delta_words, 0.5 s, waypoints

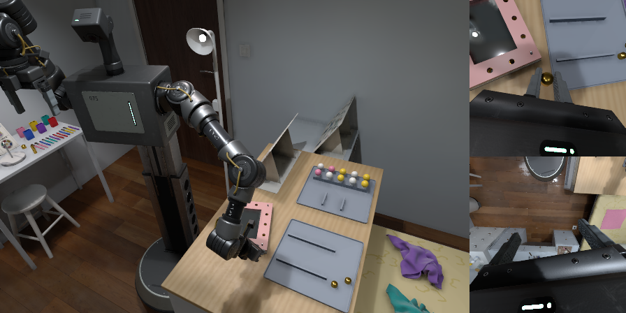R -587 358 769, 0 100 0, 98 0 -21, 110. L 34 984 733, 45 77 44, 68 3 -74, 22. Base. Camera 1100, -4 59 81, 100 6 0

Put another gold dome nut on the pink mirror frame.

R right 0 L left 158 down 15 away 69 tipaway 10 ccw 35 tipright 7 close 11 B500500500
